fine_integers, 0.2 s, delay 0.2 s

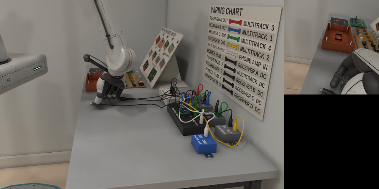R 350 247 7, -42 -6 -90, -15 99 0, 4, tips 25 48 154, 25 85 157, 8 62 105, -14 57 94, -30 55 84. Base. Camera 754 -726 422, -20 92 -34, 98 21 0
34990,24723,703,2042,-26948,466,406,2464,4811,15432,2548,8516,15669,845,6180,10503,-1390,5725,9364,-2995,5547,8440,0,0,0

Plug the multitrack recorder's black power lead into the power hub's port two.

34710,24683,-34,2128,-26964,483,437,2408,4807,15466,2506,8514,15667,834,6172,10440,-1395,5730,9379,-3001,5541,8424,3,-21,-1
